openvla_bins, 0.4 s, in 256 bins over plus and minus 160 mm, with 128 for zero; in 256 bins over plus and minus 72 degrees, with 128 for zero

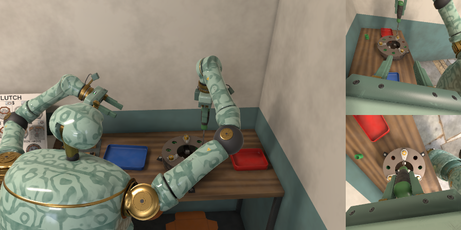R 126 7 1275, -1 84 55, -22 53 -82, 29. L -224 -18 1305, 87 50 4, -27 53 -80, 52. Base. Camera 991, 2 -84 -55

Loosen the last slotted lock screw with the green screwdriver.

128 141 135 129 117 121 44 128 128 128 128 128 128 121 128 128 128
